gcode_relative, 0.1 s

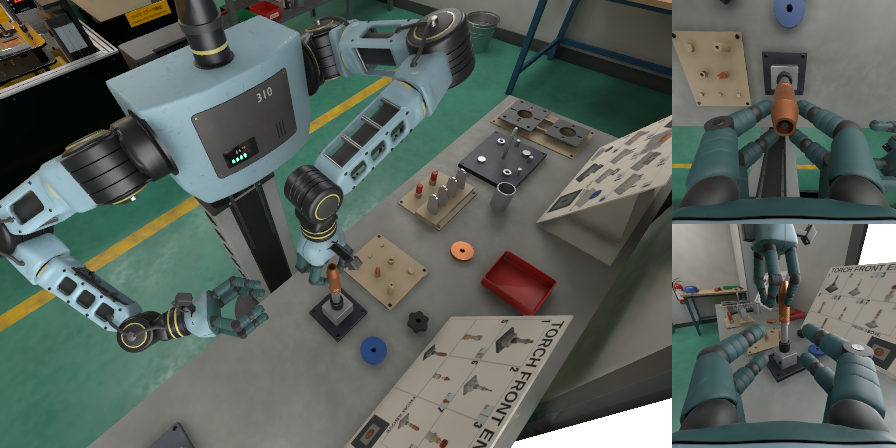R 280 -181 161, 50 87 0, 87 -50 0, 37, tips 19 -26 131, 19 26 131, -19 26 131, -19 -26 131. L 338 -45 189, 0 0 -100, 0 -100 0, 20, tips 19 19 131, 19 -18 131, -19 -14 130, -19 13 130. Base. Camera 621 -243 782, -47 39 -79, 70 72 -6

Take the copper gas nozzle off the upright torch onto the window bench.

T1 G91 G1 X0.0 Y0.0 Z0.0 A0.0 B0.0 C0.0 S36.7
T2 G91 G1 X0.4 Y0.5 Z1.7 A0.0 B0.0 C0.0 S2.7
T2 M100 (thumb) 0.0 -5.9 -5.0
T2 M100 (index) 0.0 7.9 -7.8
T2 M100 (middle) 0.0 7.2 -7.4
T2 M100 (ring) 0.0 -7.2 -7.4
